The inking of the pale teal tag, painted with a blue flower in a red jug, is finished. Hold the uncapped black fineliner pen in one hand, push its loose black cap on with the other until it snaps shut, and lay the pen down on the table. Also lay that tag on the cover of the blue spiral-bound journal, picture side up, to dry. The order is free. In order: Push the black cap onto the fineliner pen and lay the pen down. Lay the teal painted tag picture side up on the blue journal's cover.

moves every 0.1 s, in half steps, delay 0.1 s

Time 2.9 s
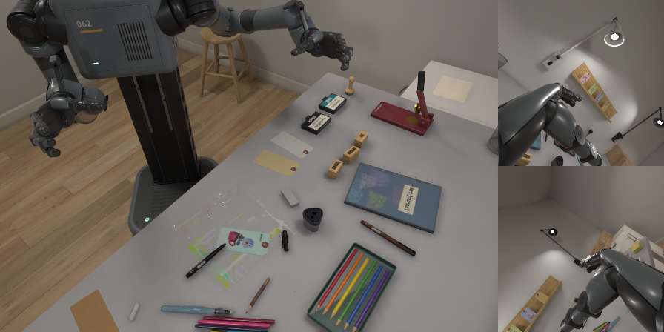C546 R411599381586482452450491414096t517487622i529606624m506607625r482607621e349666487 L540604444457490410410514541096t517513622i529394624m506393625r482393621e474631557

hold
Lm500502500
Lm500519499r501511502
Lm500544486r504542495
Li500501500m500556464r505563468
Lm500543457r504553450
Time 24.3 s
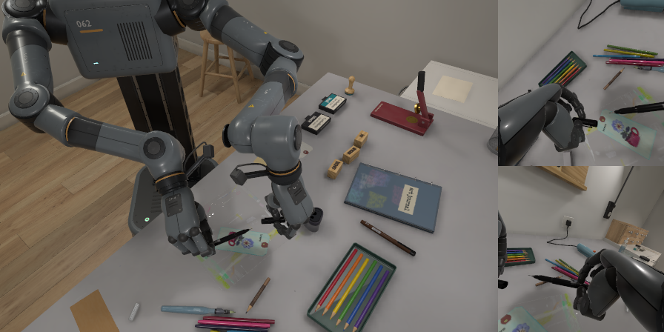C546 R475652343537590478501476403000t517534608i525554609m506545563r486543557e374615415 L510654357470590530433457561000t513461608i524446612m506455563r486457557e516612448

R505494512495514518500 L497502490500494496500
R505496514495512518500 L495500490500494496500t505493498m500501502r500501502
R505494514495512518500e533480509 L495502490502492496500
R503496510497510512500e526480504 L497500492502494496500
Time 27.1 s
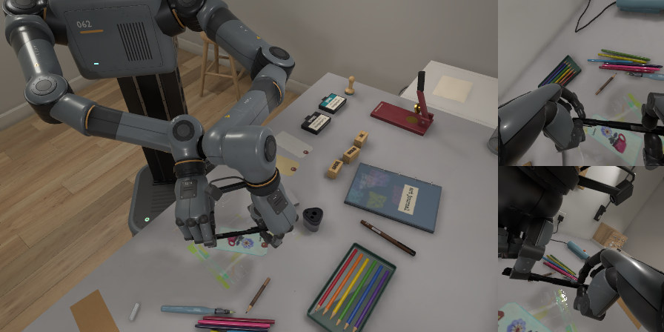C546 R476651346518594470494471405000t517534608i525554609m506545563r486543557e383611416 L502654352474591531429460558000t514460608i524446613m506456566r487458559e510612441

Rt502507498i499493495 L480498494t504493497i499512492m500500501
Rt502504499i500495497 L488498497t504495498i499511491
Li499512491
hold
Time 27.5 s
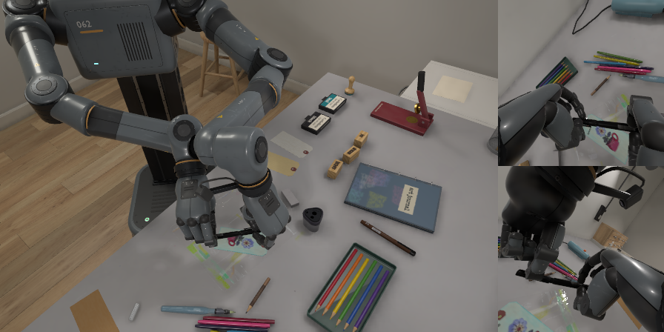C546 R476651346518594470494471405000t517534608i525554609m506545563r486543557e383611417 L499653351474591531429460558000t514459608i524446613m506456567r487458560e509612440

Lm500500499
hold
Rt502508497i499492495m500500501 L498500500t503495499m500500501e508484503
Rt502510496i499490493 Lr500501501e514470503
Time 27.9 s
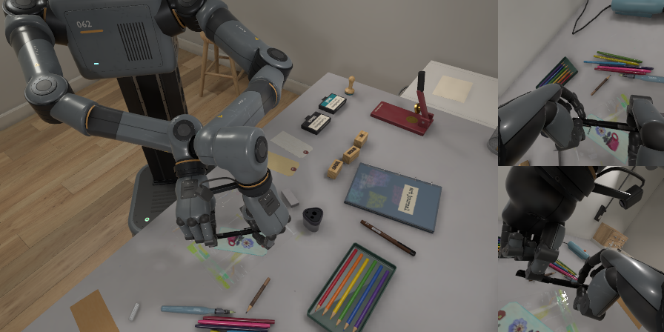C546 R476651346518594470494471405000t517534608i525554609m506545563r486543557e383611417 L499653351474591531429460558000t514459608i524446613m506456567r487458560e509611440

Rt503512495i499489492 Lm500500502r500501502e514466503
Rt503514493i499487490 L498502502m500500502e514462503
Rt503512494i499487491m500500499 Le512464503
Rt503513494i499486490 L496500500
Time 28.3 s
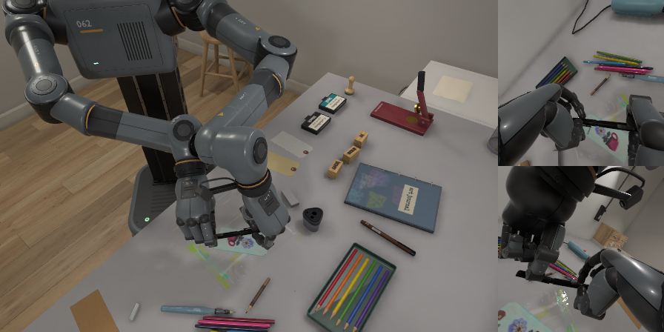C546 R476651346518594470494471405000t517535607i525554609m506545564r486543557e383611417 L499653351474591531429460558000t514459608i524446613m506456569r487459561e512603440

Rt504515493i499485489 L494500500
Rt505517491i499483486 L492500499i499513490e500492498
Rt505519490i499481485 L492500499t503496499m500500501r500500501e500488496
Rt505521488i498480483 L492500499
